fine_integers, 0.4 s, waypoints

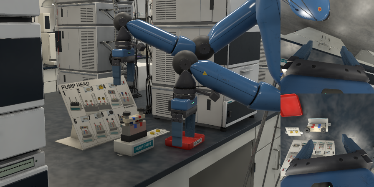R 605 57 305, 0 0 -100, 0 100 0, 94. L 264 288 182, 0 0 -100, 0 100 0, 94. Base. Camera -115 1287 506, 46 -87 -18, -89 -47 0
60501,5652,30492,4,-31409,16,9400,26419,28760,18201,-11,31384,-17,9400,0,0,0

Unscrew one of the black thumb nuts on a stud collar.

60488,5606,30497,1,-31415,2,9400,26409,28729,18211,-10,31383,-4,9400,866,1929,1096
